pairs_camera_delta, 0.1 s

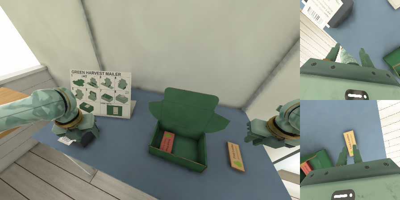R 417 168 410, 10 61 78, 89 29 -34, 18. L -256 151 414, -4 69 73, 97 -16 20, 60. Base. Head 0 39. Camera 524, 0 -78 -63

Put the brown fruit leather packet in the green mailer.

R: position x=+0 y=+0 z=+0 grip=-18 | L: position x=+0 y=+0 z=+0 | base forward=+0 left=+0 turn_left=+0.0 | head pan=+0.1 tilt=+0.0
